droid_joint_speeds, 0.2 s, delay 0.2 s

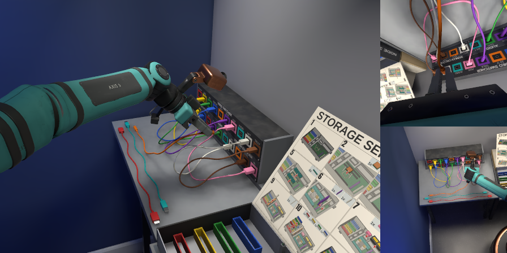R joints 8 1 100 -44 60 73, 720 -232 172, 29 -65 -71, 91 41 -1, 10. Camera -97 -401 641, 85 23 -48, 27 -96 2

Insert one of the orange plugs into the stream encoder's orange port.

[0.08, 0.10, 0.17, 0.01, -0.39, -0.07, 1.00]
